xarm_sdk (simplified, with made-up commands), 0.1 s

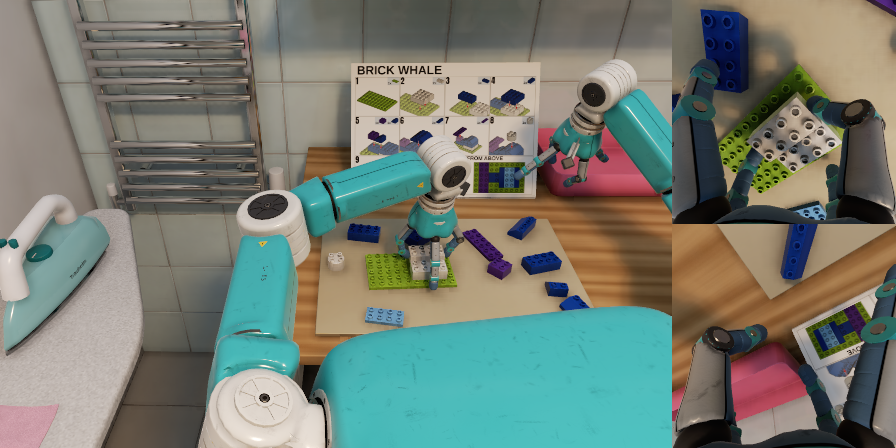R 603 -322 136, 35 -2 -94, 93 13 34, 46, tips 0 -29 124, 96 0 109, 0 30 123, -93 0 112. L 502 -32 42, 18 -1 -98, -9 -100 -1, 59, tips 0 36 123, 76 0 122, 0 -36 123, -76 0 121. Base. Camera -261 229 667, 81 -10 -58, -13 -99 -1
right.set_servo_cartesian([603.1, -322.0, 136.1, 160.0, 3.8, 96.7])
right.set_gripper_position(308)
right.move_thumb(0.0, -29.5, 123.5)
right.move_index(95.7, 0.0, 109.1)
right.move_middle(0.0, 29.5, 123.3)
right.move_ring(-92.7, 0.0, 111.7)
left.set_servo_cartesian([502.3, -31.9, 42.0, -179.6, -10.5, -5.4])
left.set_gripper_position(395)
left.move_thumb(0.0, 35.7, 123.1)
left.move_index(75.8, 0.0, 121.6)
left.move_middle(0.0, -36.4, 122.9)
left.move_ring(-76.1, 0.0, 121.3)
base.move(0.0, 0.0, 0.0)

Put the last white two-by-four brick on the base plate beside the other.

right.set_servo_cartesian([603.0, -322.0, 136.2, 160.0, 3.8, 96.7])
right.move_thumb(0.0, -29.7, 123.6)
right.move_index(96.7, 0.0, 108.5)
right.move_middle(0.0, 29.9, 123.4)
right.move_ring(-96.2, 0.0, 108.4)
left.set_servo_cartesian([501.7, -31.7, 34.7, -179.8, -10.4, -5.3])
left.set_gripper_position(294)
left.move_thumb(0.0, 25.8, 120.2)
left.move_index(75.4, 0.0, 121.7)
left.move_middle(0.0, -20.9, 119.1)
left.move_ring(-76.9, 0.0, 121.0)
base.move(-0.1, 0.0, 0.0)
